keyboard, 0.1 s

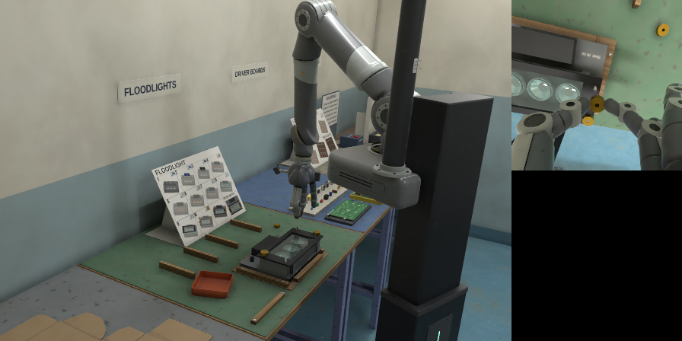R 182 677 1668, 0 100 1, 36 0 93, 19, tips 0 -22 176, 30 105 172, 0 21 178, -30 94 177. Base. Camera 830, 1 31 95, 100 -4 0

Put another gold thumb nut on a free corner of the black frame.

> x14
